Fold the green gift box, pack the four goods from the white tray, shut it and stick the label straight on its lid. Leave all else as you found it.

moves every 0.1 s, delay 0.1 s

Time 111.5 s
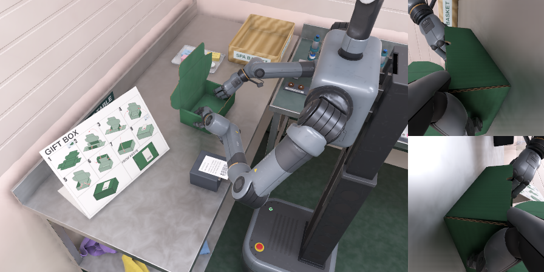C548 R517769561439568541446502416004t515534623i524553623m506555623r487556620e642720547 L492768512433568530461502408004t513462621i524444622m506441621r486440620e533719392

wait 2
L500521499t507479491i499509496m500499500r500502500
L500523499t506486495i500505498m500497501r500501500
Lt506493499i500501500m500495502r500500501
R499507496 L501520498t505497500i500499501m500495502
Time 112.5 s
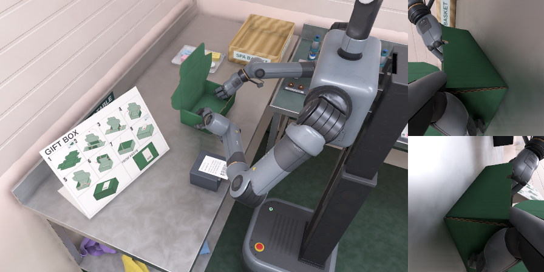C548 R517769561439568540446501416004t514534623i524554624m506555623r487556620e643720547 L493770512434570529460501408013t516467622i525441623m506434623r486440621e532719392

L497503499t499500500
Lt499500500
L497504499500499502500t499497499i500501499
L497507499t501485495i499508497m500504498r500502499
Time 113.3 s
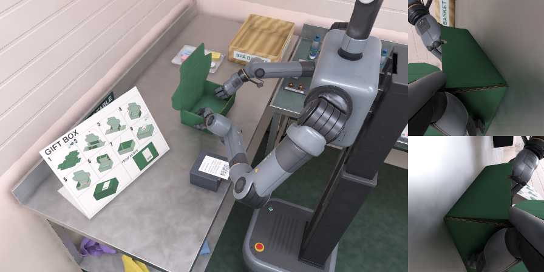C548 R517769561438568540447501415004t514534623i524554624m506555623r487556620e643720547 L493770512432568529461501408007t514466622i524446621m506439622r486443620e534721392

hold
R499507498 L500516502
Lt507467484
hold
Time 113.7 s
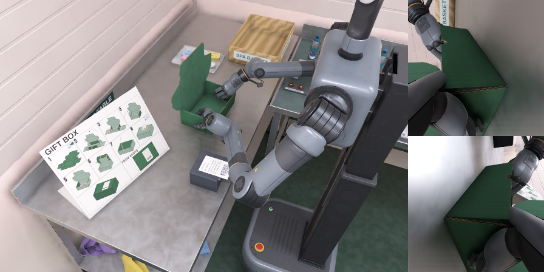C548 R517769561439568540447501415004t514534623i524554624m506555623r487556620e642719548 L493770512433569528462500408004t514466622i524447622m506444621r487443620e534720393

R500507498
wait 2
L500519502t507470486i499510495m500499500
L500523502t506477491i499507498m500497501r500501500
R499507498 Lt505484495i500502500m500495502
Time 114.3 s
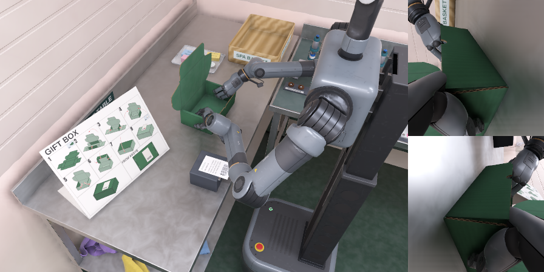C548 R517769561439568540446501416004t514534623i524554624m506555623r487556620e643719548 L493770512433569528462501408004t513466622i524447622m506443621r487443620e533720393

L500522501t505489497i500499500m500495502r500499500
R498503503499500500500 L497503503500500500500t505491498i500498500m500496501
L497502503i500499500
Rt508538480r500499500
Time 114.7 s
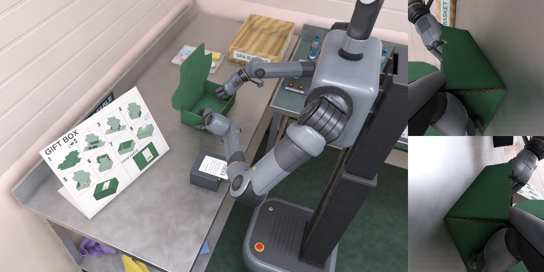C548 R518769561441569540445502416003t514535623i524554624m506556623r487557620e643720547 L494770512437573527461500408009t513467622i524445622m506438623r486443620e530718393

R500503499 Lr500499500
L500503499t502490497
R499503498 Lt501493499i500499501m500499501r500499501
R499503498500498500500 Lt501496499i500498501m500498501r500499501
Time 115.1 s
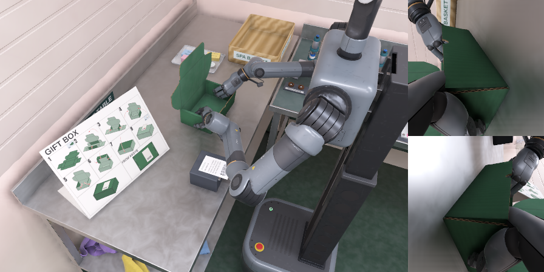C548 R517769562440569541445501416003t514535623i524554624m506556623r486557620e643720547 L493770513435571528461501408010t515468623i524444623m506437623r486441620e532719393

L499504499t501497500
Lt501497499i500499500
Lt500498499i500499500m500499500
R500503499
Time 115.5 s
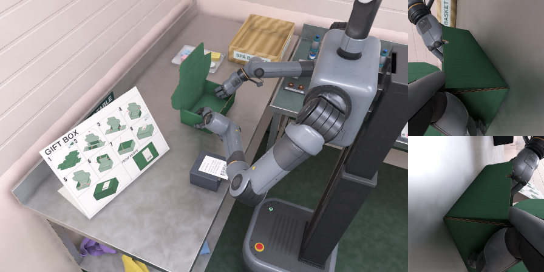C548 R517769562440569540446502416004t514535623i524554624m506556623r487557620e642720547 L493770513435571529461501408014t515469623i525442624m506435624r486441621e532719393

R500502498t507534484i499485493m500497499 L500502498500499501500t500493498i500503499m500501500r500501500
R499500497500498501500t506530486i499487494m500498499r500499500 L502498496500498501500t501486496i500507498m500503499r500502499
R499498493500497501500t506528488i499488495m500499500 L504496492500497501500t501482495i499509497m500504499
R500497488500495501500t505526489i499489495 L507495486500496501500r500502499
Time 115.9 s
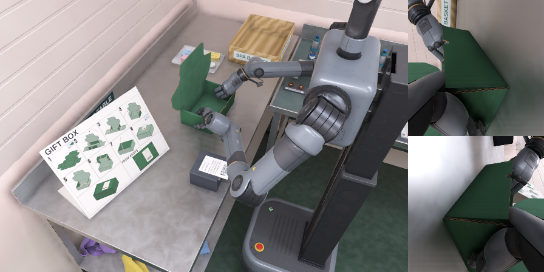C548 R517769561440569540446502416004t515535623i524555624m506557623r486557620e642720548 L493770512435571528462501408013t515469623i524442624m506436624r486441621e533720392

R502498483500494500500t505525490m500499500r500499500 L510497481500496501500t502482494m500503499
R502499480499494500500t504524491i499490496 L512498478500495501500i500505498
R501500478499494500500t504523491 L513499477501495501500
R501501477500494500500i499491496 L513500476501495500500
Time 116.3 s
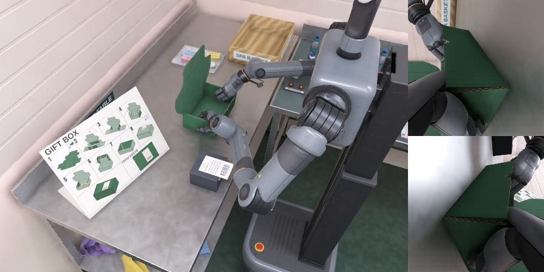C548 R517768555436568536452502412004t515535623i524555624m506557624r486557621e643719549 L497768505433570523469500405007t514466623i524446623m506440622r486442620e539722386

R501501478500494500500t504522491 L512500477500495500500t502483494
R501501480499494500500 L512500480500495500500
R500503484499495499500t504522492m500499500 L510502484501496500500
R500505488499496499500 L507504489t501483494
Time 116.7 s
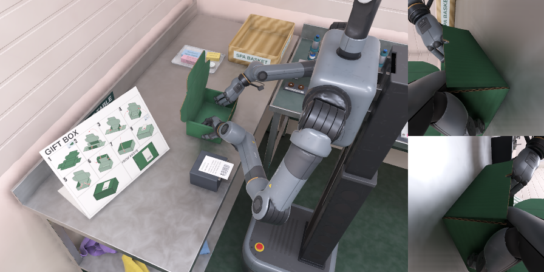C548 R517768547434568531459502409005t515535623i524555624m506557624r486557621e644718549 L501768494431570517477500403007t514466623i524446623m506440622r486443620e549724378

R500505492t502511497i500496499m500499500 L504505494500499500500
R500504495t500501500i500501500m500500499r500499500 L502505498
R502496496t500500499m500501500r500501500e502501497 L501505499
R505482496t500500499i500502500m500502500r500503500e507498498
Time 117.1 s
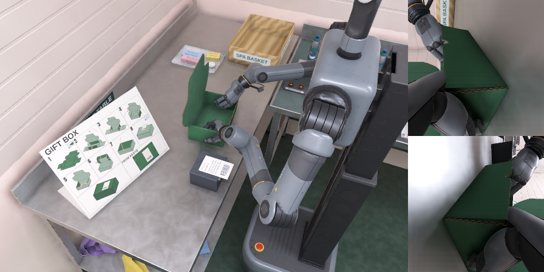C548 R517769544433568528462502407006t514533624i524555624m506557624r487557621e643718549 L503770491431570515480501402007t513466623i524446623m506440622r486443620e553724376

R506466496t501501499i500503500m500503500r500504500e511494501
R508456496t501502499i500504500m500504500r500504500e512491504 Lt502485495i500507497
R508459500499500497500t501500499i501507500m500506500r499506500e506490508
R506470505496501490500t501494499i501512501m500511501r499510500e495491515 L500505499
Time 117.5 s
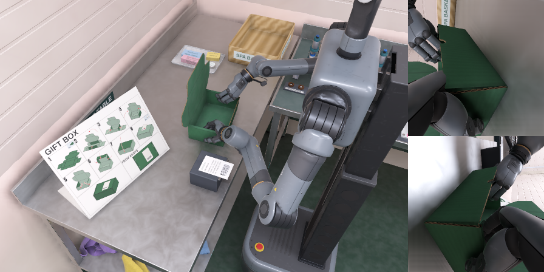C548 R520757542433569528463501407014t515528624i524558624m506560623r486561621e647716549 L503770491431571516479502402006t513465622i524445623m506440622r486442620e552724376

R504481509493501485500t502486499i502516501m500516501r499511500e486491520
R502487510492501483500t501485500i502516501m500515501r499515500
R501490510492501483500i501511500m500510500
R501490511493501483500t500496501 Lt502486496
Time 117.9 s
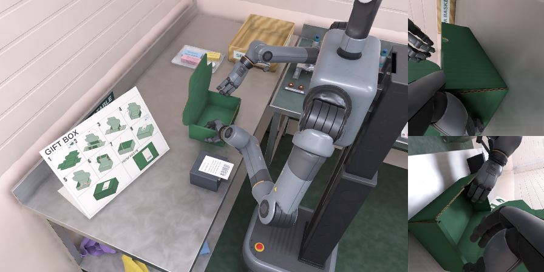C548 R523747544447582522462500408040t517518623i526574625m506575625r485573621e643712557 L504770492432571516479501402006t513465622i524445623m506440622r486441620e552724376

R502490511493501483500m500502500
R502490511492501483500i500501500
R501491510493501484500
R500492508494501486500
